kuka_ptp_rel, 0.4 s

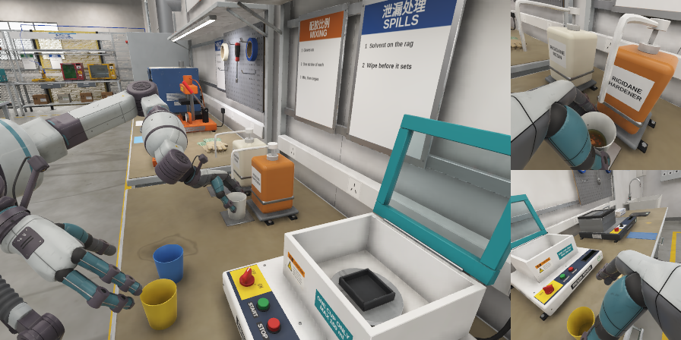R joints 135 38 -87 130 -134 82 -42, 699 56 167, 31 59 -74, 89 -46 0, 119, tips 22 -14 152, 30 128 154, 6 130 155. L joints 7 109 17 126 45 -86 168, 684 546 60, 63 10 -77, 17 -99 1, 63, tips 21 -16 154, 30 -100 155, 6 -98 155. Torso joints 244. Camera 1091 -210 521, -37 85 -37, 92 40 0

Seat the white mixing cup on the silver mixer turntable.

L: PTP_REL {A1 0.00, A2 0.04, A3 0.03, A4 0.04, A5 0.03, A6 -0.05, A7 0.05}
L: GRIP(45.7)
L: SET_thumb({thumb_x 0.8, thumb_y -6.5, thumb_z -1.0})
L: SET_index({index_x 0.0, index_y 3.3, index_z -1.1})
L: SET_middle({middle_x 0.0, middle_y 2.6, middle_z -0.9})
